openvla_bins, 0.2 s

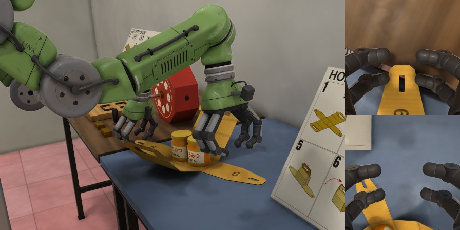R 123 77 814, 18 98 12, -85 21 -48, 47, tips 18 -32 131, 18 31 131, -18 31 131, -18 -31 131. L -118 78 1227, -15 86 48, 69 -26 68, 29, tips 18 22 130, 18 -22 130, -18 -25 131, -18 25 131. Base. Camera 439, -8 -95 -29

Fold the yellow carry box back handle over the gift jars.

128 128 128 128 128 128 95 128 128 128 128 128 128 128 128 128 128 128 128 136 122 145 130 148 135 58 128 128 128 128 128 128 128 129 127 128 128 128 128 128 128
